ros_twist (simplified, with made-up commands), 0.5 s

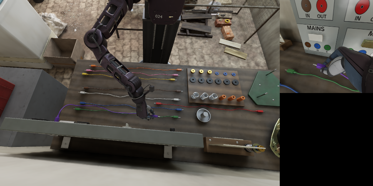R 612 -27 64, 7 60 -79, 99 -12 -1, 1, tips 13 28 105, 14 47 106, 5 37 57, -8 35 51, -18 33 46. Base. Camera 750 -63 739, -36 -6 -93, -9 100 -3

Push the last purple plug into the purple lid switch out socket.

twist: {linear: {x: 0.000, y: -0.164, z: 0.110}, angular: {x: 0.28, y: 0.29, z: -0.63}}
gripper: {position: 0.000}
thumb: {thumb_x: 0.000, thumb_y: 0.003, thumb_z: -0.001}
index: {index_x: 0.000, index_y: -0.003, index_z: -0.001}
middle: {middle_x: 0.000, middle_y: 0.001, middle_z: -0.006}
ring: {ring_x: 0.000, ring_y: 0.002, ring_z: -0.005}
little: {little_x: -0.001, little_y: 0.003, little_z: -0.005}
cmd_vel: {linear: {x: 0.000, y: 0.000}, angular: {z: 0.000}}
